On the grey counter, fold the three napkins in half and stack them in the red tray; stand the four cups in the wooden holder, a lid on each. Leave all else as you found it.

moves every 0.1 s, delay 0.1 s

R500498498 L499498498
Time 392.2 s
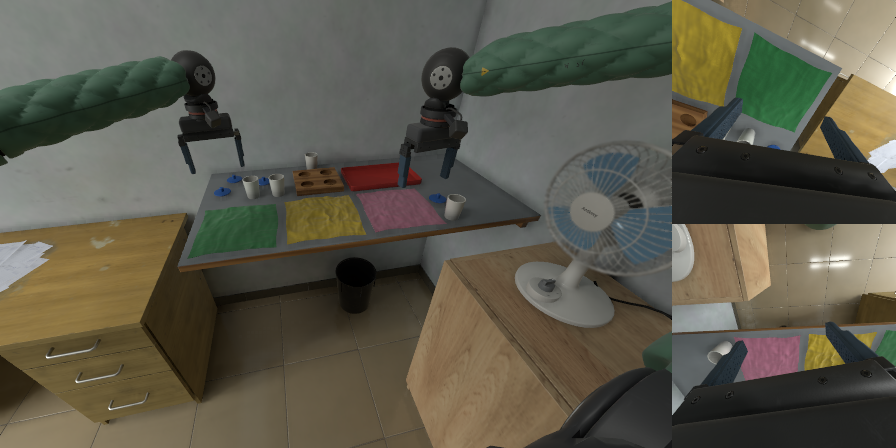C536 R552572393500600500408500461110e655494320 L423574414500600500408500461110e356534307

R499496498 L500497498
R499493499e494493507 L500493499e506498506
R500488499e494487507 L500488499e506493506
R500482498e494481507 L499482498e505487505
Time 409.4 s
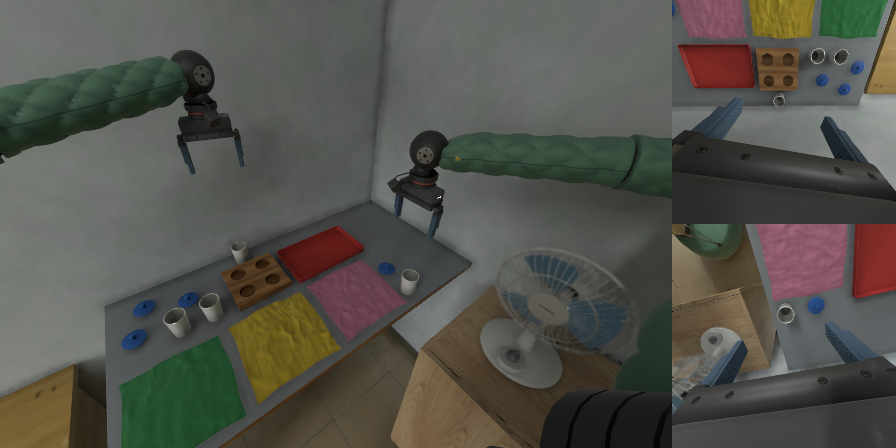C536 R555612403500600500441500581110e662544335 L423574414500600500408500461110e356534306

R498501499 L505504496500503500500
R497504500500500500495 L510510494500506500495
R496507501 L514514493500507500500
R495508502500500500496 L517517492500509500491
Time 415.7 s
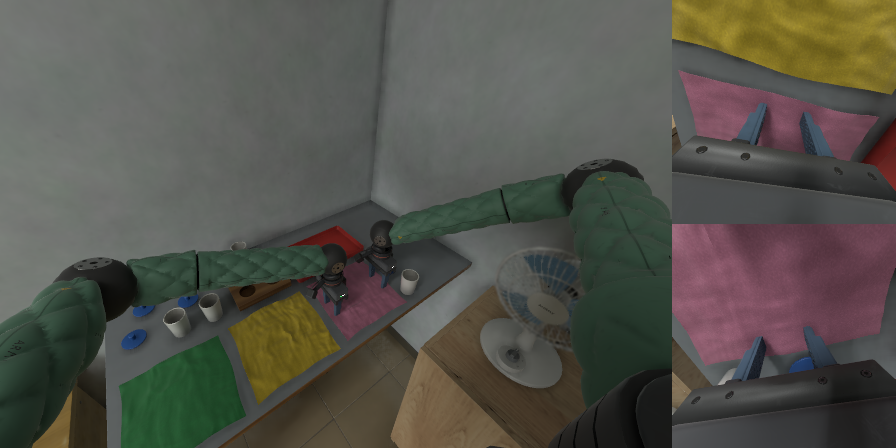C536 R538686418500600500443500582047e631562364 L497686389500600500443500582048e394593326

hold
hold
R500500498500500500493 L499500499500500500493
hold
hold
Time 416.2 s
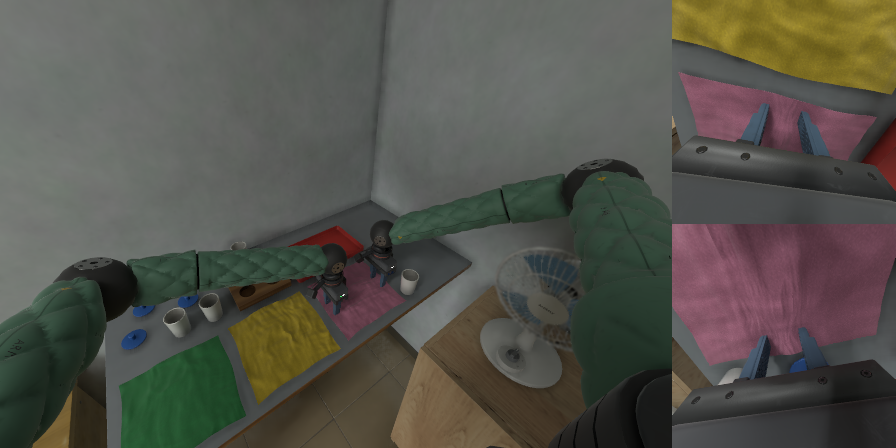C536 R538686418500600500443500582041e631562364 L497686389500600500443500582041e394593326

hold
R500501498500500500493 L499500498500500499493
hold
hold
hold
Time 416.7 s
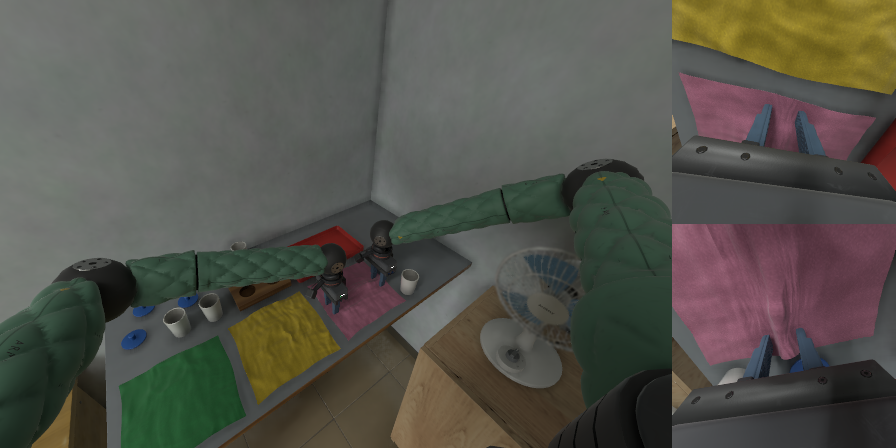C536 R538686418500600500443500582034e631562364 L497686389500600500443500582034e394593326

R500500498500500500492 L500500499500499500493
hold
L500500498500500500500
hold
R499501499500500500493 L500500498500500500493
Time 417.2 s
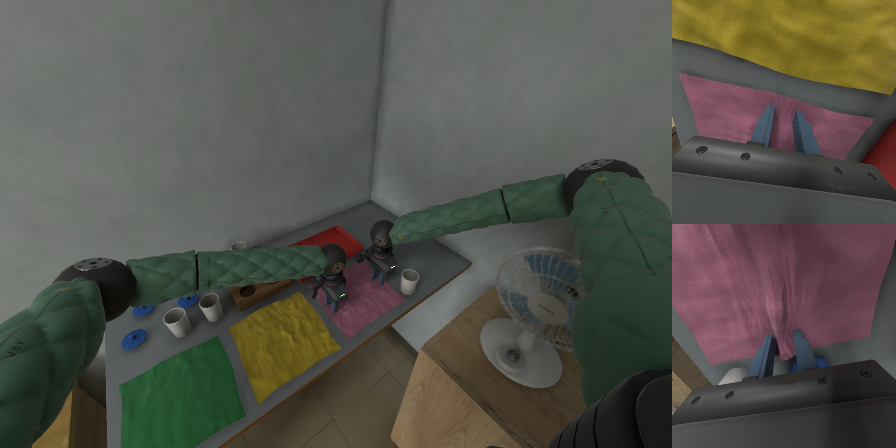C536 R538686418500600500443500582027e631562364 L497686389500600500443500582027e394593326

hold
hold
hold
R500500498500500500494 L499500499500500500493
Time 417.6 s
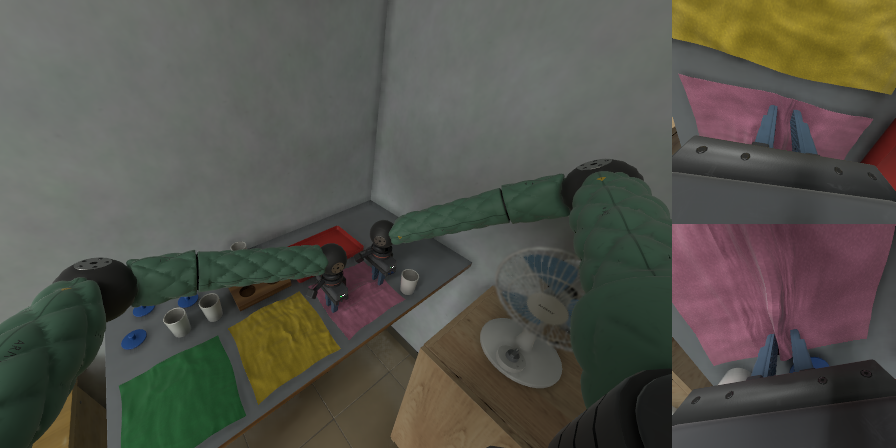C536 R538686419500600500443500582020e631562364 L497686389500600500443500582020e394593326

hold
hold
hold
R500501498500500500494 L499500499500500500495
hold
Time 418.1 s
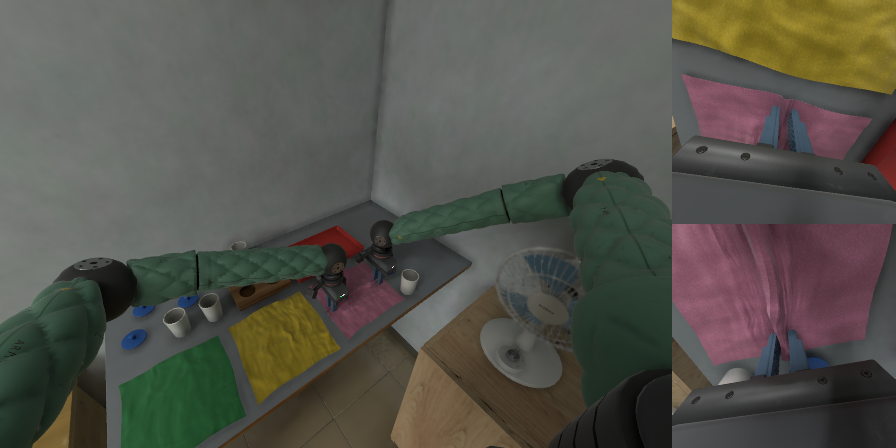C536 R538686418500600500443500582010e631562364 L497686389500600500443500582007e394593326

hold
hold
R500500498500500500495 L499500498501500500495
R500500498500500500495
hold
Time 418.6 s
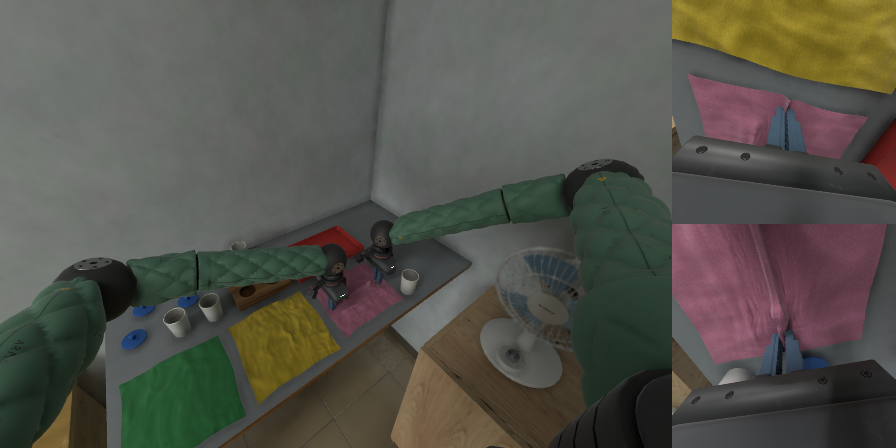C536 R538686418500600500443500582007e631562364 L497686389500600500443499582002e394593326

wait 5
R500497499 L499496499
R500493499 L499493499
R499488498 L499488498
R499485498 L500485498
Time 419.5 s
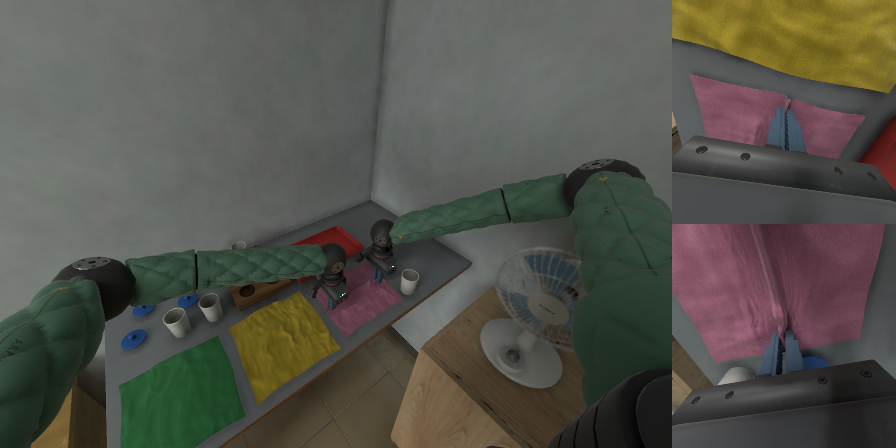C536 R538684418500600500443500582007e632561363 L497684389500600500443500582002e393592326

R500483498 L500483498
R500481499 L499482498e503493503
R499479499 L499479499e504491504
R499477500 L499477500e502490503
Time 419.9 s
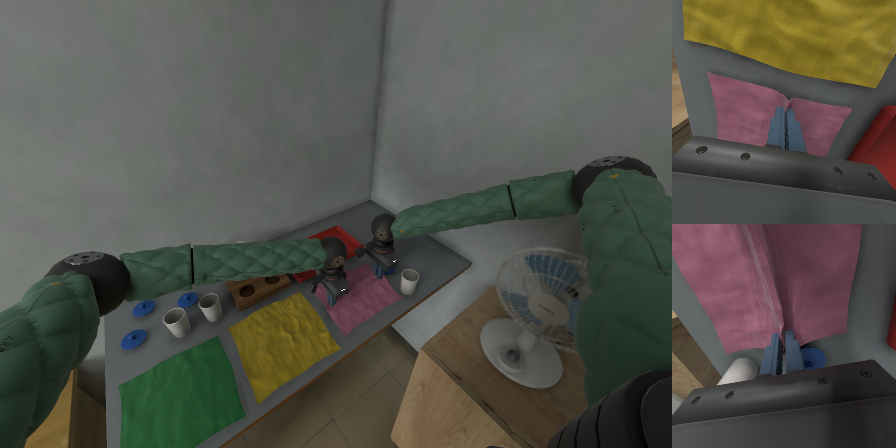C536 R538677418500600500443500582007e634558362 L497677389500600500443499582002e392587326

R499475500 L499475500
R499472501e498491501 L498472500e504497503
R499470500e498490502 L498470500500499500500e501489503
R498469500500499500500 L498471500e502485504
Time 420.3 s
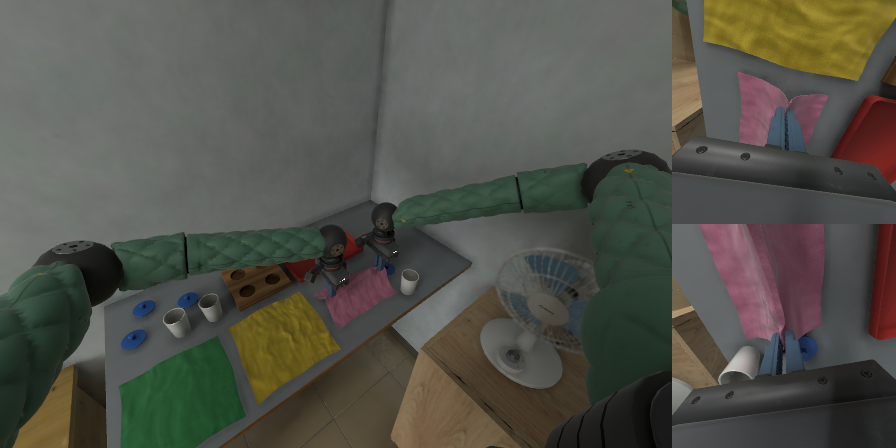C536 R538667419500600500443500582007e636554360 L497666390500600500443500582002e390582327

R498470501 L498470500e503486504
R498472501 L498472500e503490503
R498475501 L498475501e502492502
R498477501 L498477500e504492503
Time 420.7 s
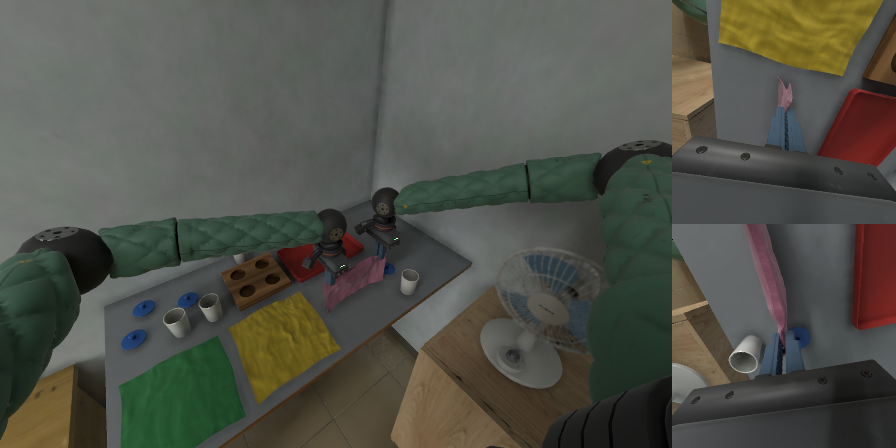C536 R537655420500600500442500582007e638550359 L496654390500600501442499582002e388575327

R499482500 L499482499
R499486499 L499487499
R499493499 L499493499
R500497499
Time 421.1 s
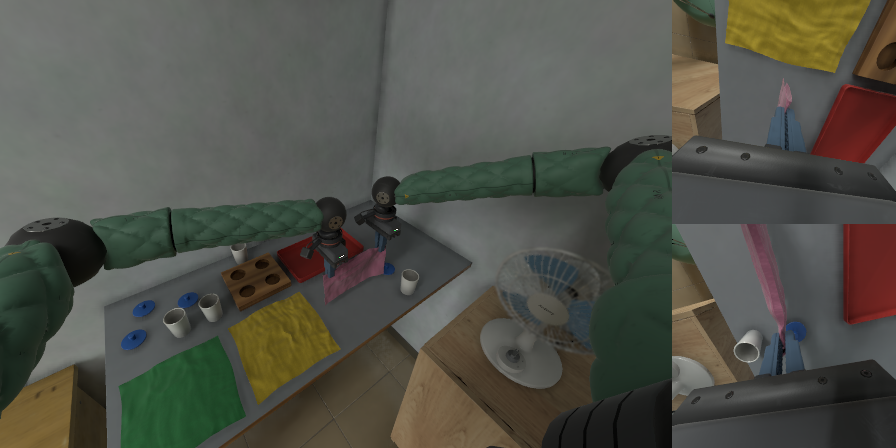C536 R537648420500600500442500582007e639549358 L496648391500600500442500582002e388572328

hold
hold
hold
hold
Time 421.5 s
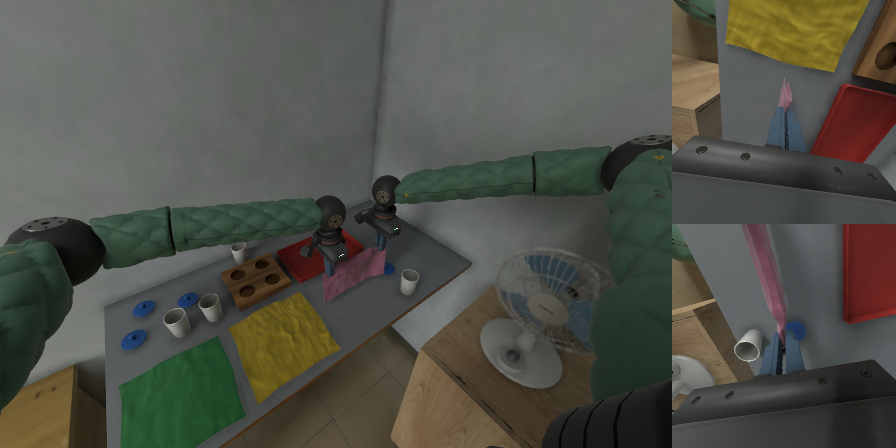C536 R537648420500600500442500582007e639549358 L496648391500600500442500582002e388572327

L499498498
hold
L499498498
L499498498
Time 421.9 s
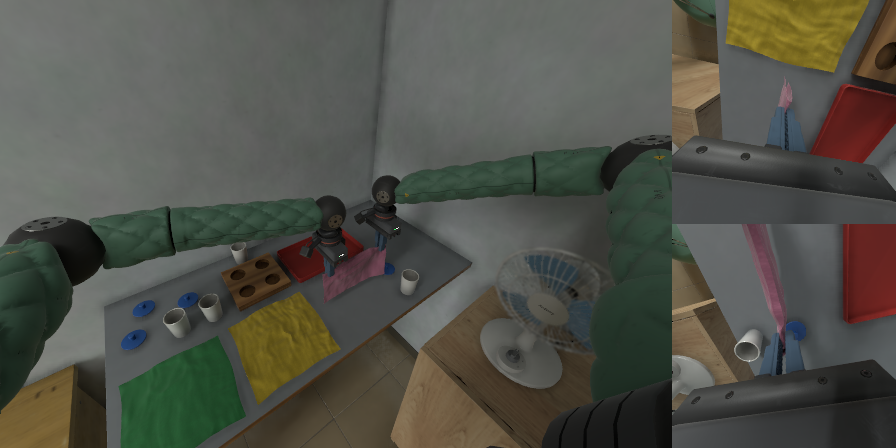C536 R537648420500600500442500582007e639549358 L496648391500600500442500582002e387572327

hold
hold
R494497506501500500500 L494497506
R489496515502500501500 L488496515501499501500
R484495523503499502500 L483496522503499502500
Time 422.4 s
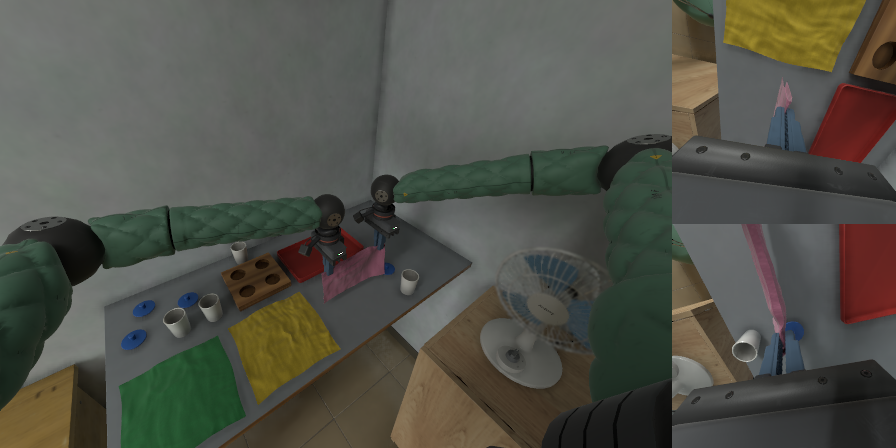C536 R535648424499600501442499582007e636549360 L493647394499600501442499581002e387572328

R481495527503499502500 L481497526504500503500e508497504
R479495530504500502500 L479496529504500503500e508496504
R478495532505500503500 L478495532504500503500e509498504
R478495533505500503500 L478496533504500503500e511498505
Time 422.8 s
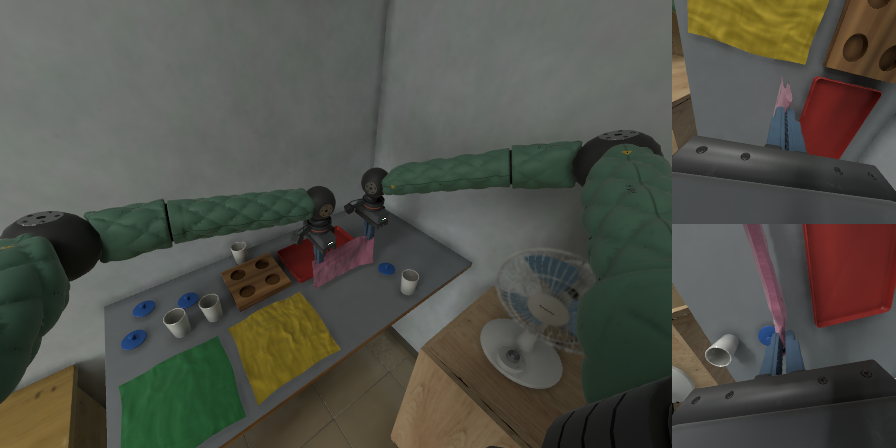C536 R526647437495600506442492581007e628548366 L485646407495600506442492581002e388569328

R478495533505500503500 L478496533505499503500e510499504
R477495533505500503500 L477496533505499503500e512500505
R479496531504500502500 L477496531504500503500
R480497528504500502500 L480497528504500503500
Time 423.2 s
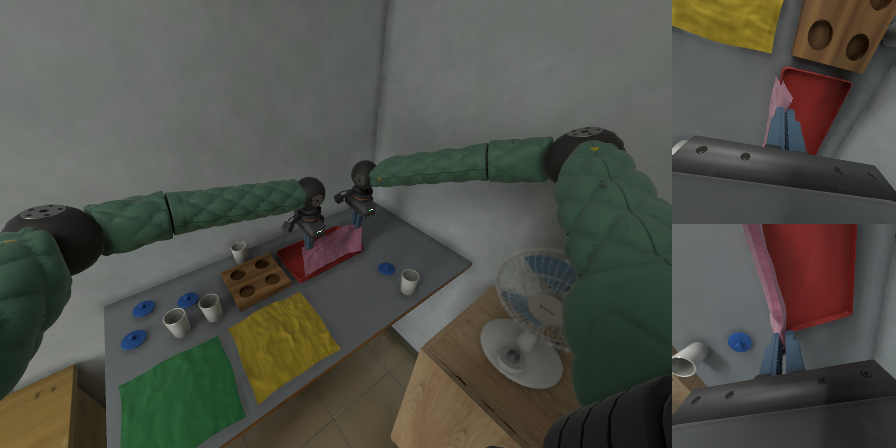C536 R517646452491599512442485580007e618549371 L476646422491599512442485580002e390567328

R481498526504500503500 L481498526504500503500
R483499525504500503500e472508513 L482499525504500503500
R483500525504500503500e469508514 L482501525505500503500
R482501526505500502500 L482502525505500503500
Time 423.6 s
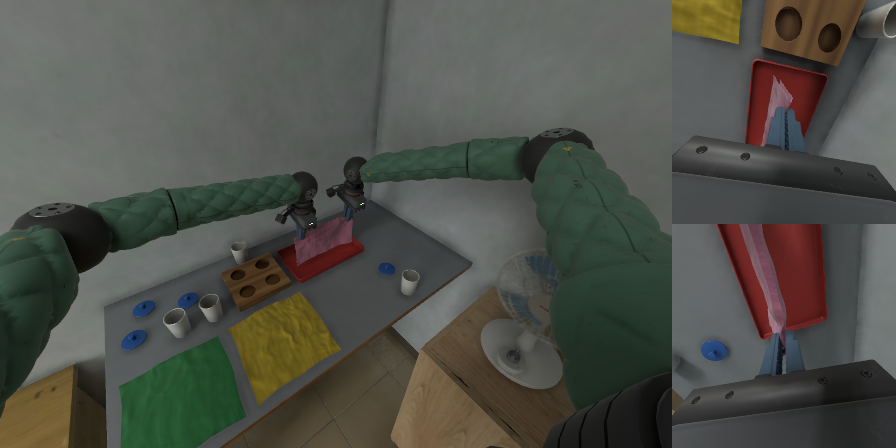C536 R509646463487598517443479579007e609550376 L468646434487598517442479579002e393567329

R482503525505500502500 L481503525504500503500e520507507
R482504525504500503500 L481504525504500502500e520507507
R484504524504500503500 L483504523504500502500
R484504522504500502500 L484505521504500503500
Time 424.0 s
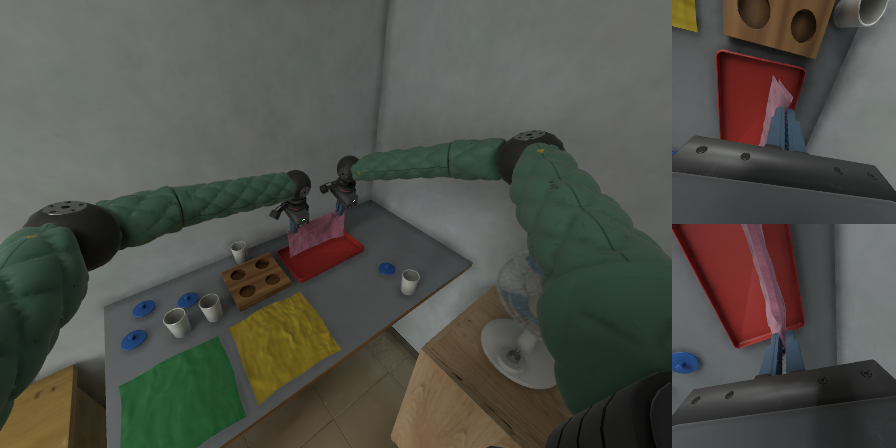C536 R501648475483596522444472578007e600554379 L461648445484596522443473578002e396567331

R486503519504500502500 L485504519504500503500
R487503516504500502500 L487503516503500502500
R490502514 L489502513503500502500
R492501510502500501500 L491502510
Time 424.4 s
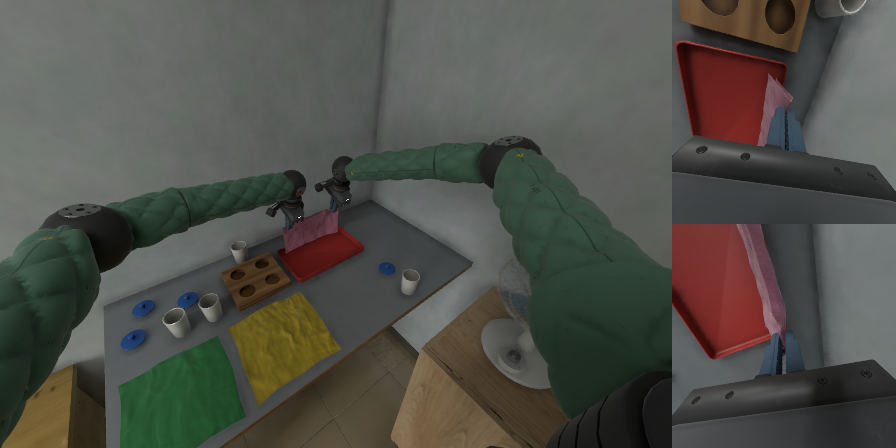C536 R496651483481595526444468577007e592557381 L455650453481595526444467576002e400569332

R495500506502500501500 L494502506502500501500
R497499502 L497500502
hold
hold
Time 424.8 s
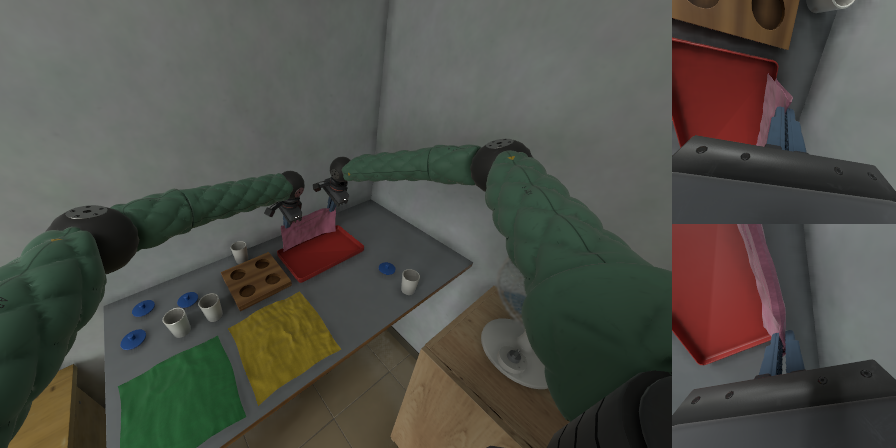C536 R495651485480594527445466576007e591558382 L454651455480594528445466576002e401570332

hold
hold
hold
hold
hold
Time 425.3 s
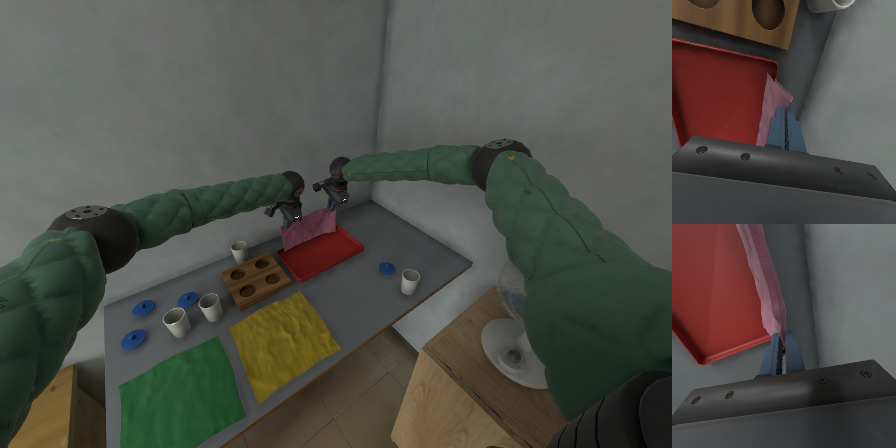C536 R495651485480594527445466576007e591558382 L454651455480594528445466576002e401570332

hold
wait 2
R501500497 L501501497
R503503496 L503503495
R504505494 L504505493e516509505
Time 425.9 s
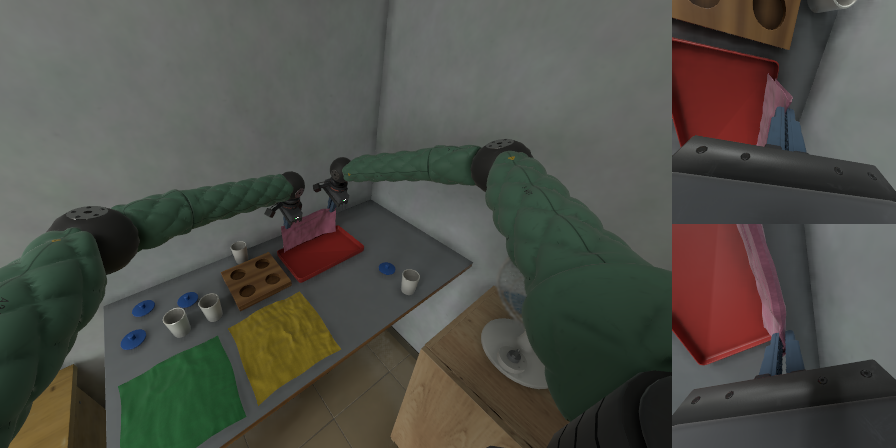C536 R495652485480594527445466576007e591558382 L455652455480594528445466576002e401570332

R505506492 L504506492
R506507490 L505507490
R506507489 L505508489
R507507489501500500500 L506508489
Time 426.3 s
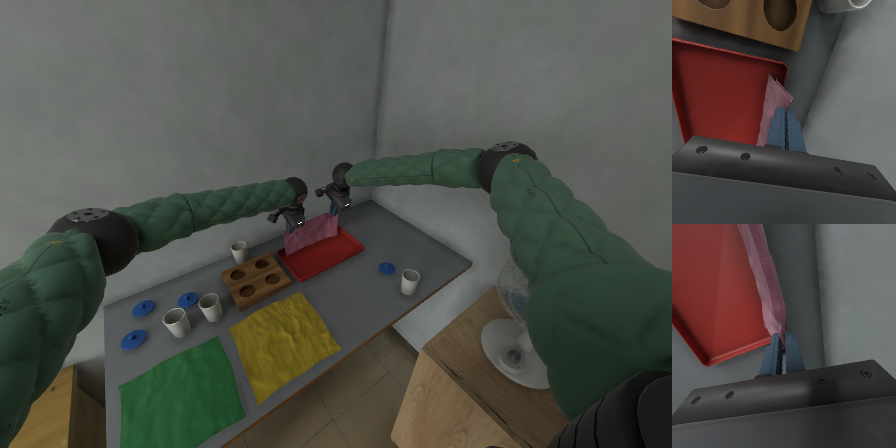C536 R498656481480594528445466576007e594560381 L457656451480594528445466576002e400571331

R507508488 L506508488501500501500
R507509488501500501500e499510500 L507508487
R507509488e497508501 L507508488
R508510488e498510500 L508510488501500501500
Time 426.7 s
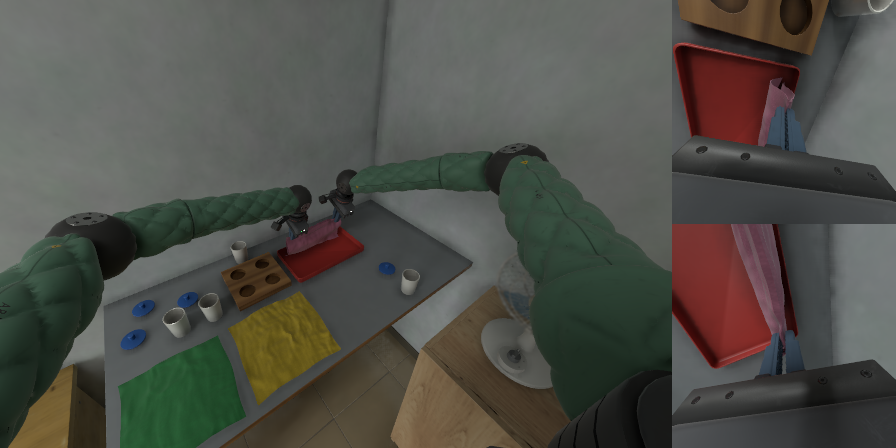C536 R501661477479593529445464575007e599560379 L460660447479593529445464576002e399573331

R508511487501500500500 L508512487
R509513487502500501500 L507514486501500501500
R508513487 L507514486
R508513487 L508513487501500501500e511512501
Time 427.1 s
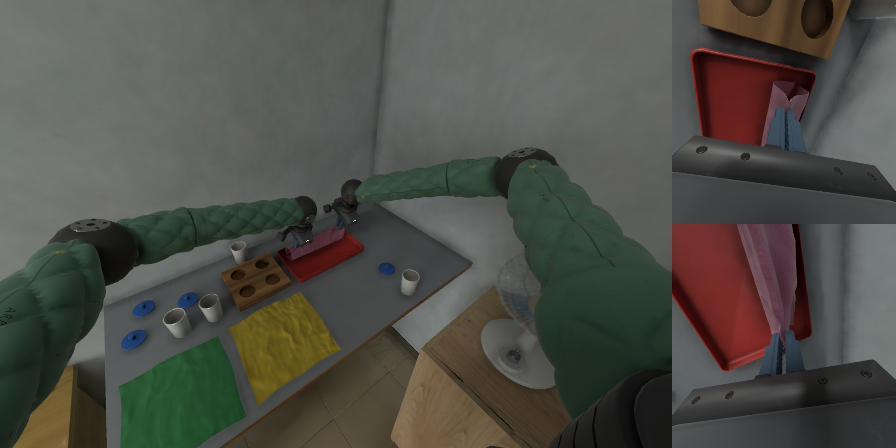C536 R504667472478593530445462575007e604562378 L464667442478593530446463575002e399576331

R508513487501500500500 L508513487e512511502
R508512487502501501500 L507512488501500501500
R508511487 L507512487501500501500
R507511487501500501500 L507512487
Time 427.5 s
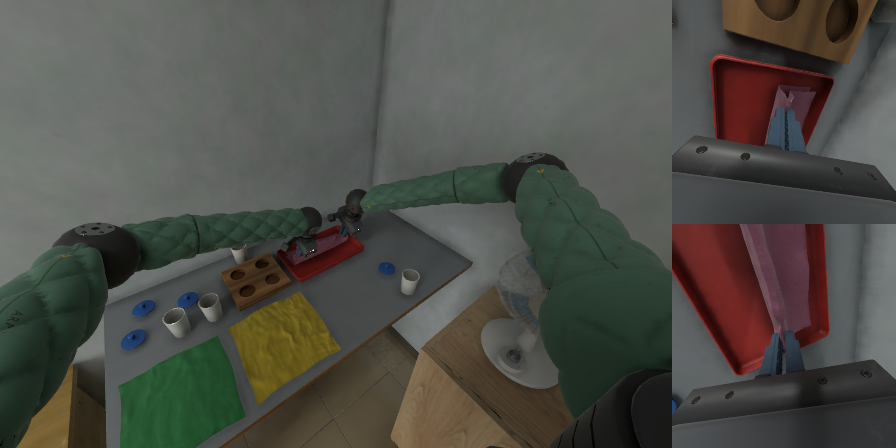C536 R508673467477592532446461575007e608564376 L467673437477592532446461575002e399578330

R507511488 L507512487501500501500
R508512487501500500500 L507512487502500501500
R508511487 L507511487
R507510488501500501500 L507510488
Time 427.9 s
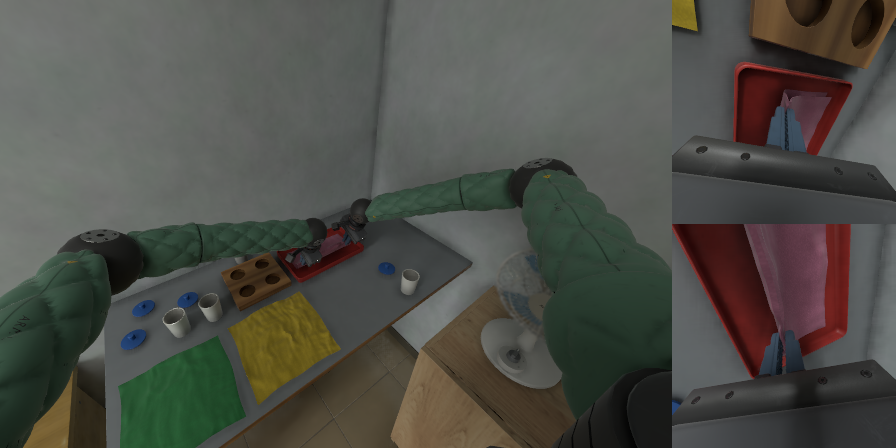C536 R511679462476591533446459574007e612566374 L470679432476591533447459574002e399582330

R506509489e498508500 L506508490501500501500
R505506492501500500500e496506501 L504506492
R503503494501500500500e494506502 L503504493
hold
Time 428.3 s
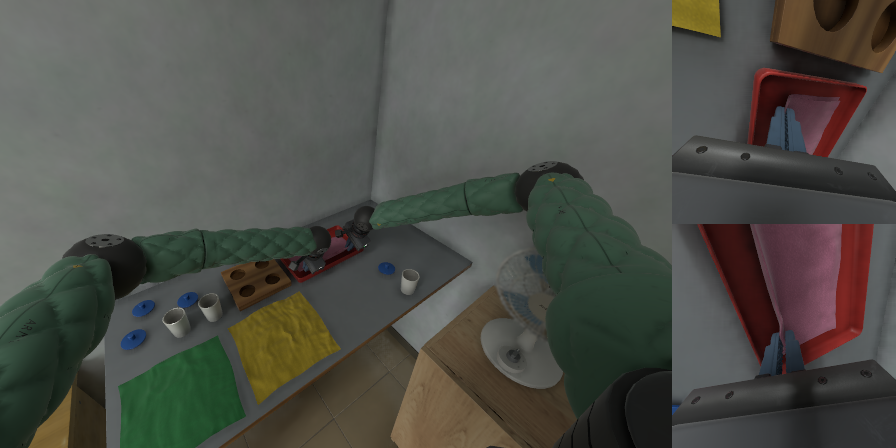C536 R513683459475591534447458573007e614567373 L473683429475591534447458574002e400584330

hold
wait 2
R500498498500500500503 L499498498500500500510
L500498498500500500508
hold
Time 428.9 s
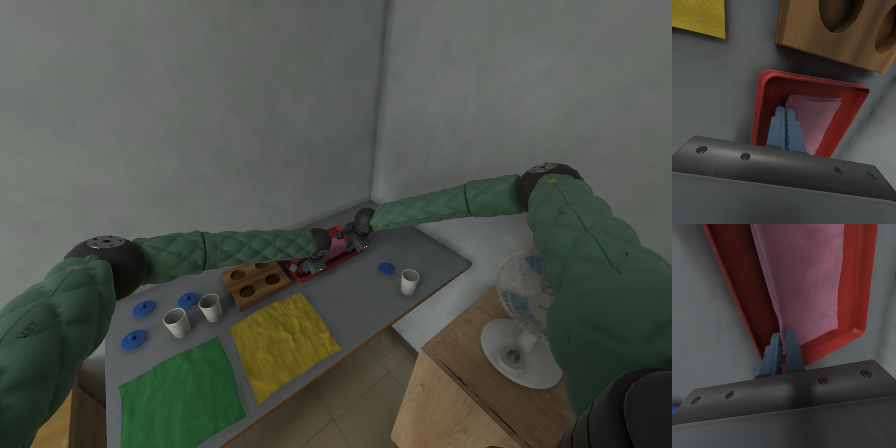C536 R514683459475591534447458573009e614568373 L473683429475591534447458574002e400584330

hold
R499498499500500500507 L499498499500500500509
hold
hold
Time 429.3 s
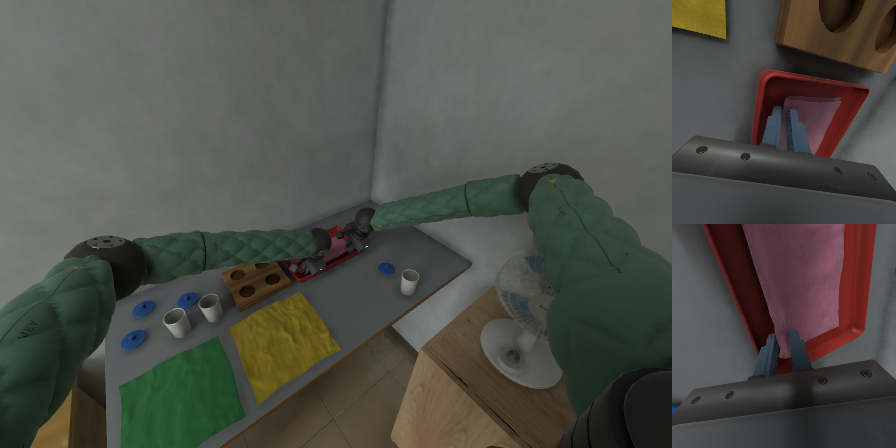C536 R514683459475591534447458574018e614568373 L473683429475591534447458574016e400584330

hold
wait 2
R500494497 L500494498
R501489496500500499503 L501489496
R502483495 L502483495500500499500e506495504
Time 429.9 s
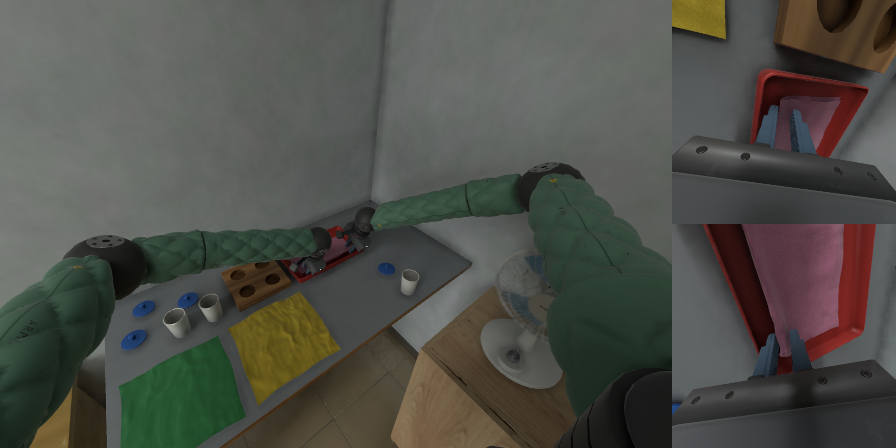C536 R514681459475591534447458574018e615567372 L473681429475591534447458574019e399583330

R502479493499500499507 L502479493499500499506
R502474487496500497500 L502473488496500497500
R501470481494500496505 L501471481494500496512
R499471475493500495500 L498472475493500495500
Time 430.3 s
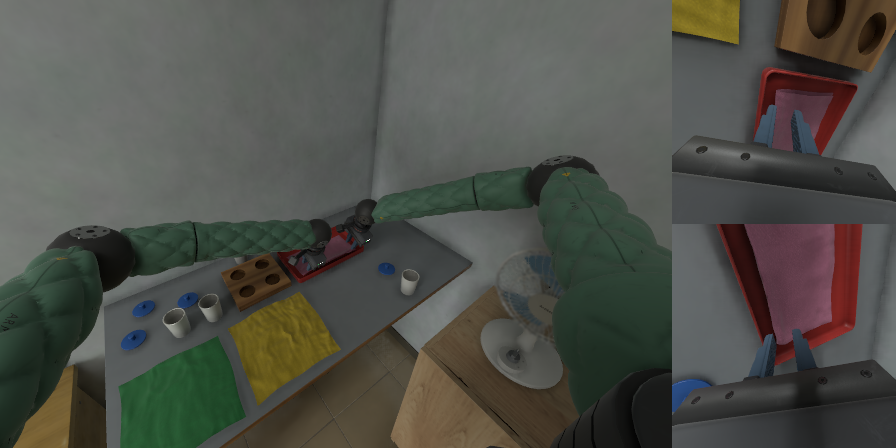C536 R515671454479593529445464575030e619561371 L474671424479593529445464576031e394577329

R497477470492500494505 L497477471492500494504
R494487467493500494500e491492505 L494487469493500495500e484500493
R492495466494500496504e489495506 L491495467494500496505e482503491
R489499463494500496500 L488499463494500496500e479505489
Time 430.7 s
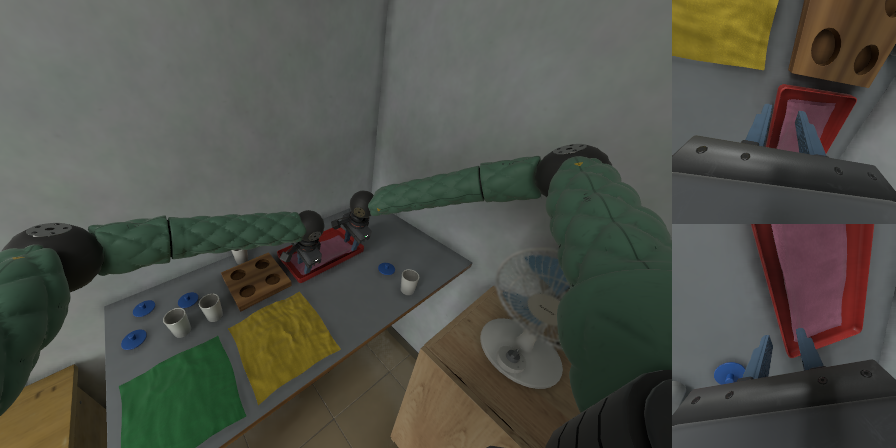C536 R513665441486597520443476578039e619556371 L472665411486597520443475579040e384574325

R486499460495501496505 L485500461494500496504e477507487
R481498456495501497500 L482499457495500497500e473505484
R480499455495500497504 L480499456496500497504e470505481
R479499455496500497500 L478499455496500497500e470503480
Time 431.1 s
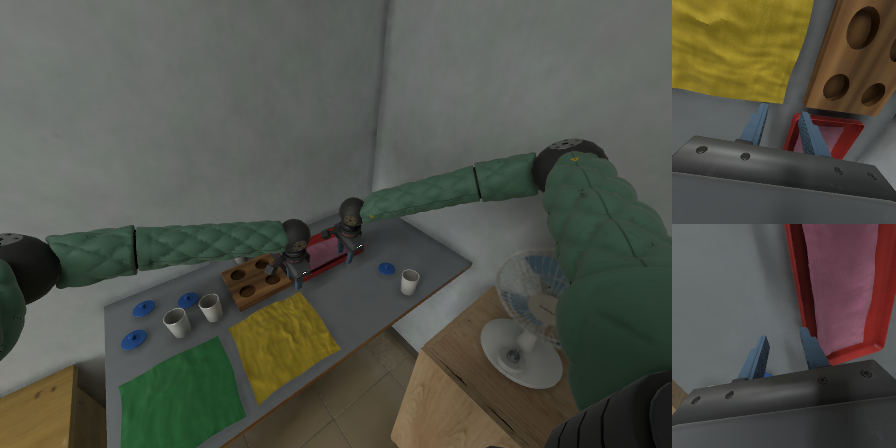C536 R506666423491599513443484580048e616554372 L465665394491599513442484580048e370574317

R478499455496500497503 L477499455495501497504
R477498454496500497500 L477499455495501497500
R477499456496501497503 L477500457496500498500
R479499458496501498500 L478499459497500498500
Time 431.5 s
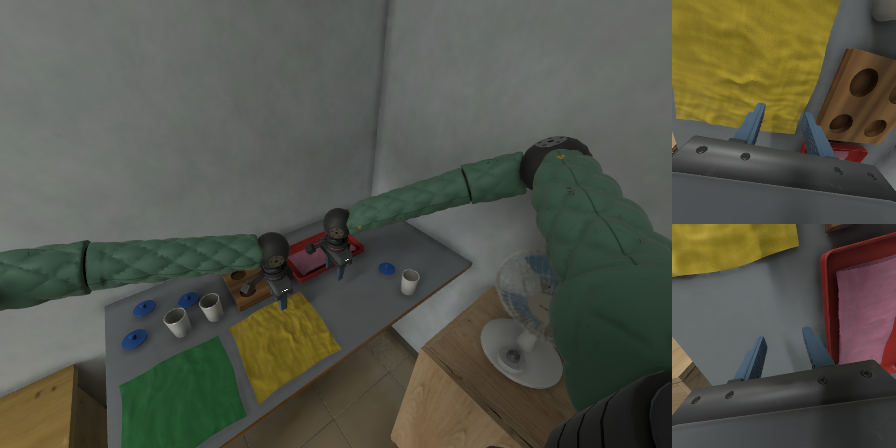C536 R497665405495600507443491581054e611555376 L456665375495600507442491581052e356575306

R480499461497500498500e478503509 L480499462497500498503
R483499466498500498500e478502509 L483499466497500498500e481501481
R484499469498500498500e479503508 L485500469497500499500e483498483
R487503472498500499500e480506508 L487503473498500499500
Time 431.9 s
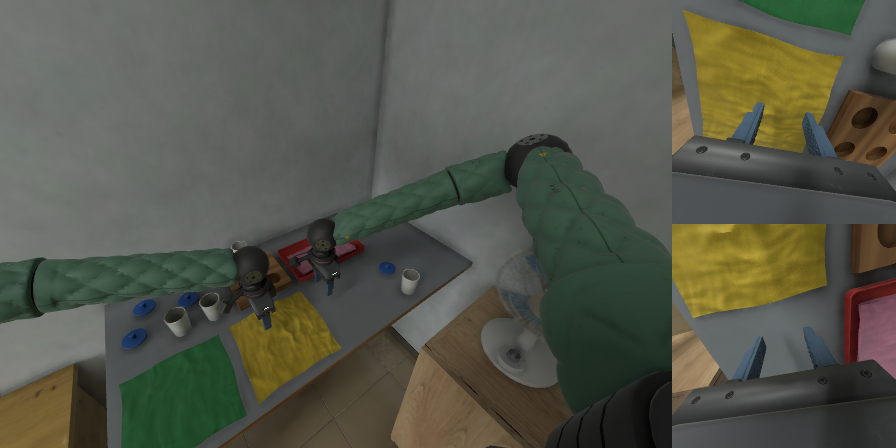C536 R489666390498600504443496582054e604555379 L448665361498600504442496582055e346574297

R488510474498500499500e481511507 L488510474498500499500
R489514477498500499500e480512507 L489514477498500499500
R489517479498500499500e478513507 L489518479498500499500
R491516482 L492516483
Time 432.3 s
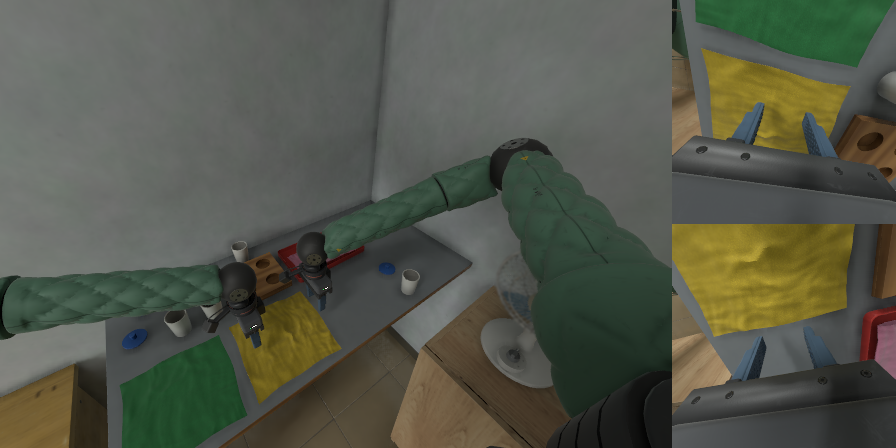C536 R485671380500600501443499582054e597558382 L444671351499600501442499582055e341577290

R494513487499500500500 L495513488499500499500
R497507493 L498507493
hold
hold
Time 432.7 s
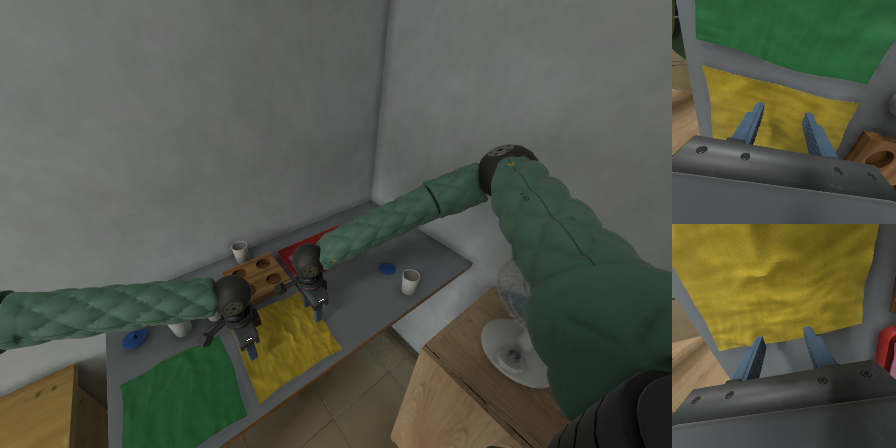C536 R483676377500600500443500582054e595561382 L443675348500600500442500582055e340580288

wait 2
L499499499
hold
R500498498 L499499499
hold
L500499499
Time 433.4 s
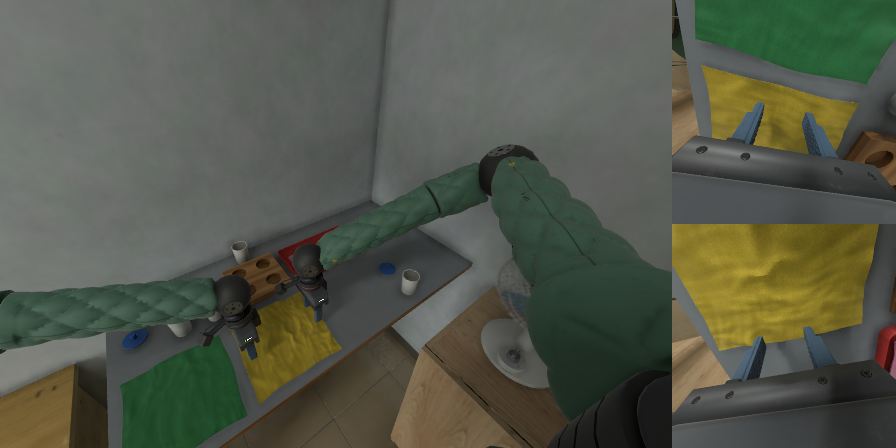C536 R483676377500600500443500582054e595561382 L442675349500600500442500582055e339580288

hold
hold
R500507499500500499500 L500507499
R500515499 L500515499
R500518500 L501519499
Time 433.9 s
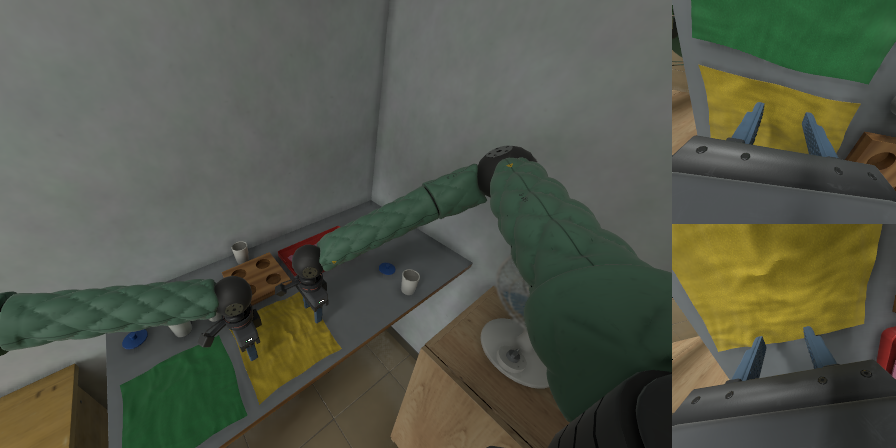C536 R483679377500600500443501582054e594563383 L442679349500600500442500582055e340582288

R500516500 L501518500
R500513499 L500513500501501500500
R500508498 L500508498
R499504499 L500505498
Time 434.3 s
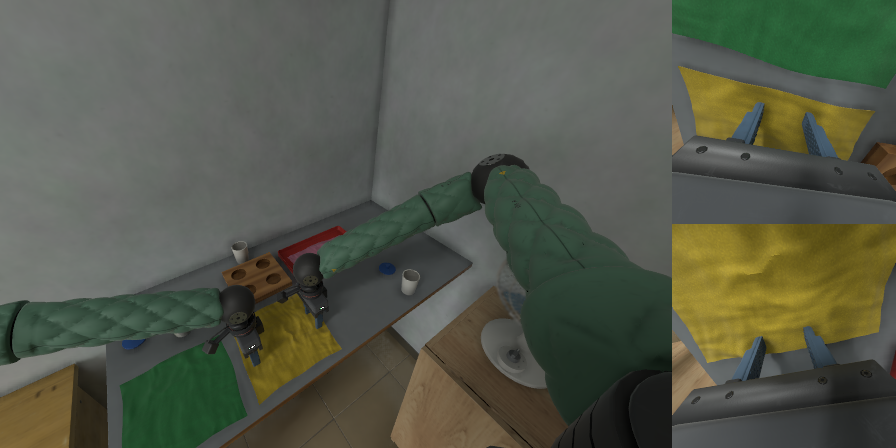C536 R484685377500600500443501582054e593567382 L443685349500600500443500582055e341586288

R499502499 L499503498
hold
R500501499
hold
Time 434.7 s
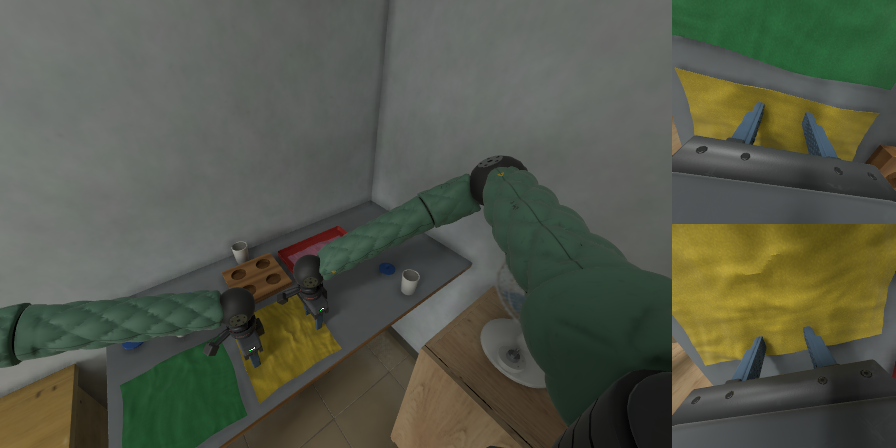C536 R483686378500600500443500582054e592567383 L443686349500600500443500582055e341586289

hold
R500501499500500500493 L499501499500500500492
hold
hold
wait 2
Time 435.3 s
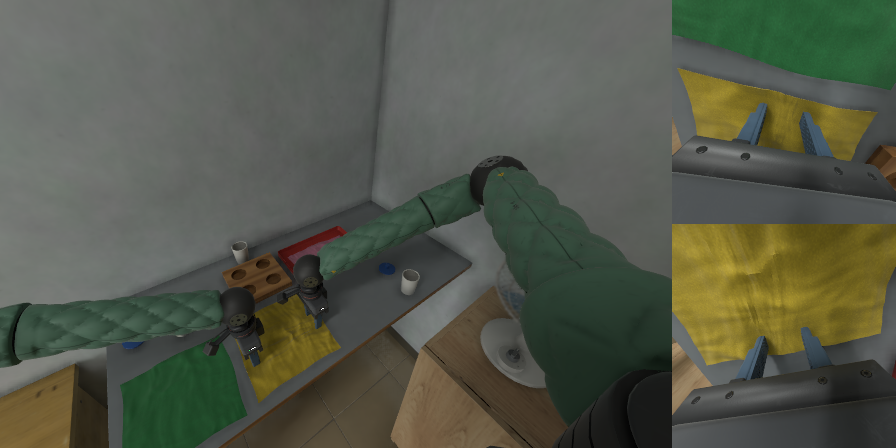C535 R483686378500600500443500582047e592567383 L443686349500600500443500582047e341586289

hold
R500501498500500499493 L499501499500500500493
hold
R500501498500500500500
hold
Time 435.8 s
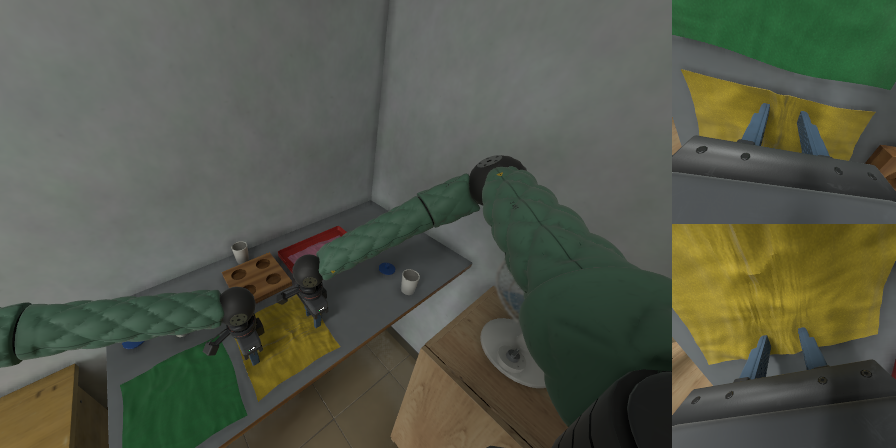C535 R483686378501600500443500582040e592567383 L443686349500600500443500582040e341586289

R500501498500500500493 L500501498500500500493
hold
hold
hold
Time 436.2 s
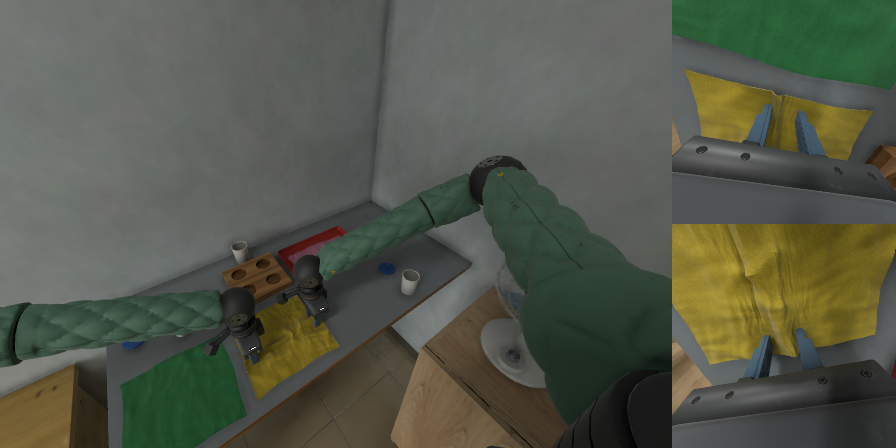C536 R483686378500600500443500582034e592567383 L443686349500600500443500582033e341586289

R500501498500500500493 L499501499500499500493
hold
L499501499500500500500
hold
R500501499500500500493 L500501499500500500493
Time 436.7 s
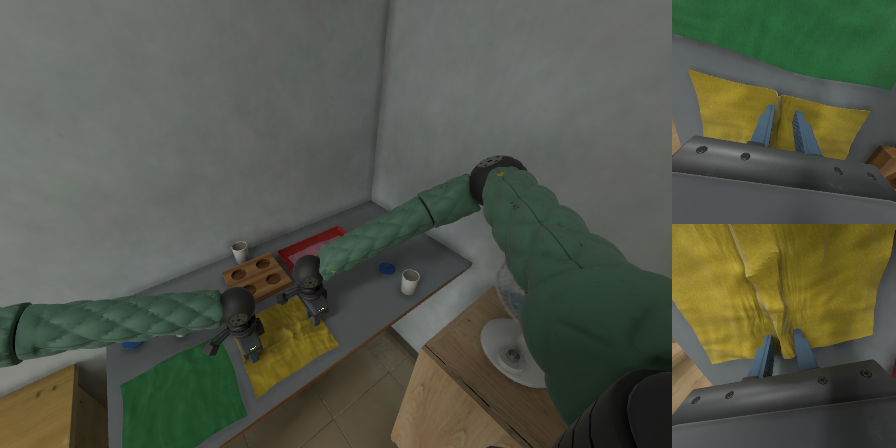C535 R483686378500600500443500582027e592567383 L443686349500600500443500582027e341586289

hold
hold
hold
R500501498500500500493 L499501498500500500493
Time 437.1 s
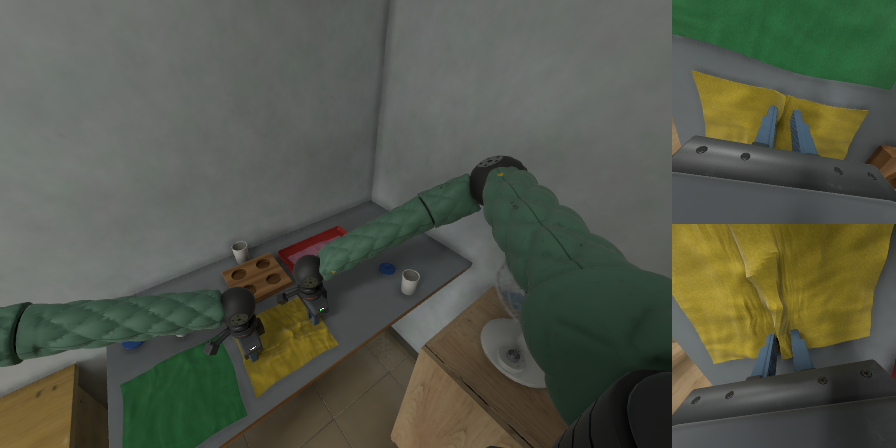C535 R483686378500600500443500582020e592567383 L443686349500600500443500582020e342586289

hold
L499501499
hold
R500501499500500500495 L499501499500500500495
hold
